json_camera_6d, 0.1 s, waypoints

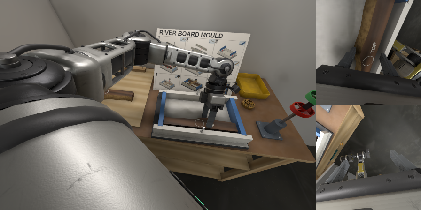R 433 173 152, 0 62 79, 70 56 -44, 110. L 203 60 497, -6 91 41, -10 41 -91, 64. Base. Head 45 52. Camera 488, 0 -62 -79
{"right": {"position": [0.433, 0.173, 0.152], "rotation": [0.712, -0.553, 0.434, 0.703, 0.559, -0.440], "gripper": 0.110}, "left": {"position": [0.203, 0.060, 0.497], "rotation": [0.993, 0.096, -0.071, -0.104, 0.408, -0.907], "gripper": 0.064}, "base": [0.000, 0.000, 0.000], "head": [0.791, 0.905]}

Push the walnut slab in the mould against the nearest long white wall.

{"right": {"position": [0.433, 0.174, 0.152], "rotation": [0.712, -0.553, 0.434, 0.703, 0.559, -0.440], "gripper": 0.110}, "left": {"position": [0.201, 0.062, 0.494], "rotation": [0.993, 0.094, -0.072, -0.103, 0.372, -0.922], "gripper": 0.064}, "base": [0.000, 0.000, 0.000], "head": [0.785, 0.903]}
